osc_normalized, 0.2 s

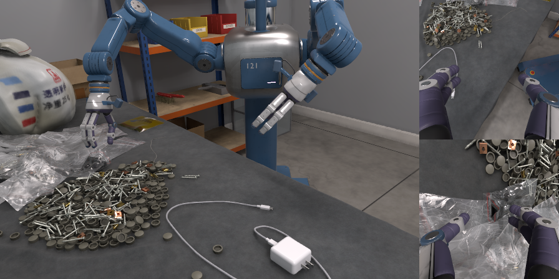R 577 -493 66, 32 -2 -95, 92 -21 31, 70, tips 0 -44 145, 12 43 147, -12 43 147. L 665 6 159, -7 -66 -74, -97 23 -11, 105, tips 0 62 145, 12 -60 147, -12 -60 147. Camera 1449 -13 450, -91 -15 -40, -13 99 -7

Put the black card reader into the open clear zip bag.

[-0.068, 0.018, 0.135, 0.034, 0.096, -0.011, -0.12, 0.000, 0.000, 0.000, 0.000, 0.000, 0.000, 0.000, 0.000, 0.000, 0.000, 0.000, 0.000, 0.000, 0.000, 0.000, -0.66, 0.000, 0.000, 0.000, 0.000, 0.000, 0.000, 0.000, 0.000, 0.000]
